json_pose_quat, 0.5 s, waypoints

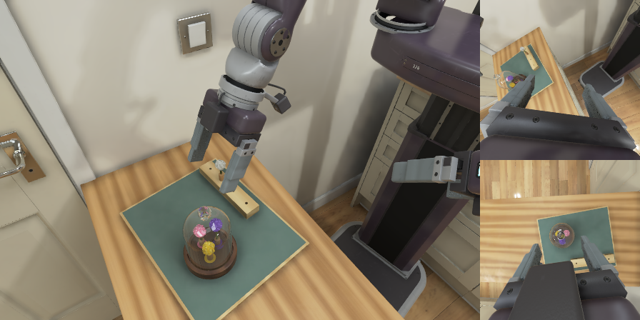R 581 -204 270, 46 -2 -89, -3 -100 0, 80. L 374 53 300, -20 -65 -73, -69 62 -37, 94. Camera 778 92 651, -46 -53 -71, -75 67 -1
{"right": {"position": [0.581, -0.204, 0.270], "rotation": [0.004, 0.972, -0.014, 0.236], "gripper": 0.080}, "left": {"position": [0.374, 0.053, 0.300], "rotation": [0.221, 0.323, -0.873, 0.292], "gripper": 0.094}}

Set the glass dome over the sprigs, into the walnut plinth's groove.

{"done": true}
